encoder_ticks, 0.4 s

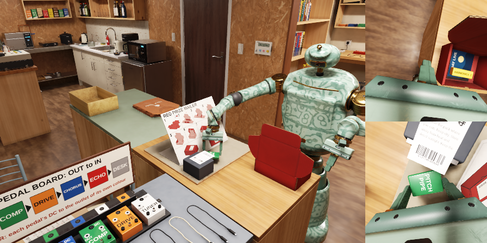R joints 81 28 -69 57 102 -89 8, 673 -218 65, 22 22 -95, 68 -73 -1, 79. L joints 65 72 -58 136 93 -97 96, 438 284 134, 41 -6 -91, 7 -99 10, 0. Torso joints 289. Base. Camera 1517 671 814, -54 -74 -42, -80 60 -2
2973,2365,1262,2694,3209,1040,2138,79,2793,2871,1388,3593,3110,939,3135,0,289,0,0,2048

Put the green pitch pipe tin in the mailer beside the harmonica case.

3045,2440,1235,2882,3280,940,2347,73,2793,2872,1388,3594,3111,939,3136,0,289,0,0,2048
